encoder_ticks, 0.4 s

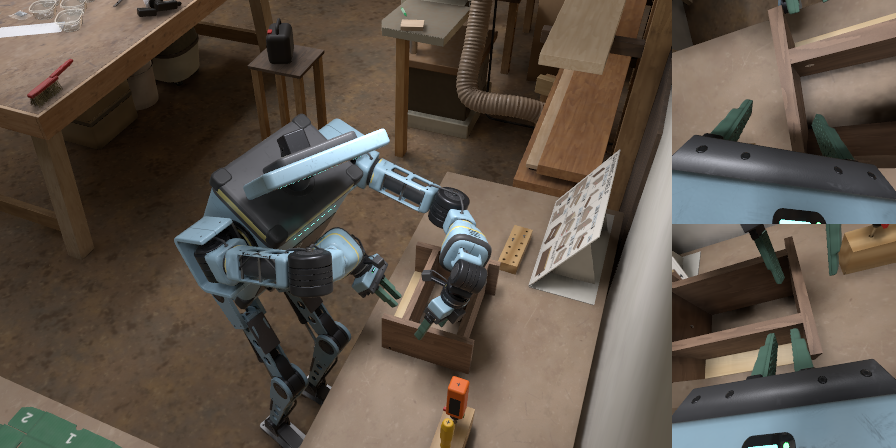R joints 143 1 -116 132 50 -76 -54, 400 40 942, 68 21 -70, 29 -96 -1, 20. L joints 105 15 -71 73 97 -98 49, 527 28 928, -29 -26 -92, 11 95 -30, 84. Torso joints 399. Base. Camera 1088 -920 2312, -50 54 -68, 77 64 -5
3670,2065,734,3546,2613,1181,1433,20,3242,2220,1237,2880,3150,935,2609,84,399,0,0,2048

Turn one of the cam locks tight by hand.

3670,2065,734,3546,2612,1180,1433,20,3219,2221,1209,2873,3138,970,2584,84,399,0,0,2048
